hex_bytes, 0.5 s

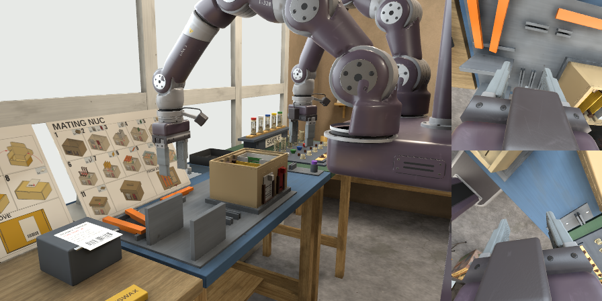R 256 223 1167, 0 100 0, -47 0 88, 70. L -140 238 883, 1 100 1, 53 -1 85, 60. Base. Camera 379, 0 21 98, 100 1 0

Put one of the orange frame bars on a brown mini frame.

8057FE7FF80080080040A9E72C48BB8008008005BD800800800
